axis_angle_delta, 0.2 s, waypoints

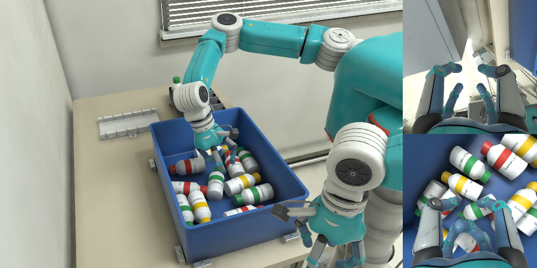R 442 -251 88, -23 31 -92, 89 -30 -33, 1, tips 0 -31 123, 25 0 123, 0 -17 79, -27 0 124. L 482 123 201, -1 1 -100, 27 -96 -1, 43, tips 0 28 123, 28 0 123, 0 -28 123, -28 0 123. Base. Camera 818 296 693, -40 -69 -60, -86 50 -1

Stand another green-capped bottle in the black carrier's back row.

right position: 0.1 -0.2 -0.1; rotation: -0.24 0.30 -0.92 18.4; gripper: 0.1; thumb: 0.0 -0.1 0.0; index: 0.0 0.0 0.1; middle: 0.0 0.0 0.0; ring: 0.2 0.0 0.0
left position: 0.0 0.0 -0.1; rotation: 0.46 0.42 -0.78 0.2; gripper: 4.3; thumb: 0.0 0.0 0.0; index: 0.0 0.0 0.0; middle: 0.0 0.0 0.0; ring: 0.0 0.0 0.0
base: 0.0 0.0 -0.1
